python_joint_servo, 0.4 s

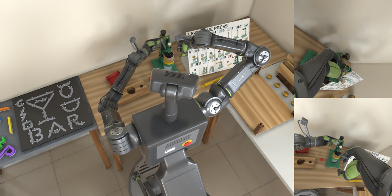R joints 148 67 -96 130 102 -95 87, 341 -232 361, 9 24 -97, 94 -34 1, 30, tips 15 24 124, 24 70 125, 7 69 125, -10 41 66, -22 39 60. L joints 59 -1 -50 84 45 -42 122, 549 -225 280, -2 -99 11, -87 8 49, 0, tips 15 -37 124, 16 -55 126, 7 -45 63, -10 -43 57, -22 -42 52. Torso joints 334. Base. Camera -429 274 1309, 52 -21 -83, -41 -91 -3
right.servo_j([2.589, 1.173, -1.682, 2.263, 1.777, -1.650, 1.519])
right.gripper.move(0.030)
right.move_thumb(0.015, 0.024, 0.124)
right.move_index(0.024, 0.070, 0.125)
right.move_middle(0.007, 0.069, 0.125)
right.move_ring(-0.010, 0.041, 0.066)
right.move_little(-0.022, 0.039, 0.060)
left.servo_j([1.037, -0.011, -0.877, 1.471, 0.780, -0.731, 2.130])
left.gripper.move(0.000)
left.move_thumb(0.015, -0.037, 0.124)
left.move_index(0.016, -0.055, 0.126)
left.move_middle(0.007, -0.045, 0.063)
left.move_ring(-0.010, -0.043, 0.057)
left.move_little(-0.022, -0.042, 0.052)
torso.move(0.334)
base.move(0.000, 0.000, 0.000)

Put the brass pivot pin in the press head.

right.servo_j([2.589, 1.172, -1.682, 2.262, 1.777, -1.650, 1.519])
right.move_middle(0.006, 0.069, 0.125)
right.move_little(-0.021, 0.039, 0.060)
left.servo_j([1.054, -0.014, -0.900, 1.462, 0.772, -0.718, 2.159])
left.move_thumb(0.016, -0.045, 0.122)
left.move_index(0.017, -0.047, 0.123)
left.move_ring(-0.010, -0.043, 0.056)
left.move_little(-0.021, -0.042, 0.052)
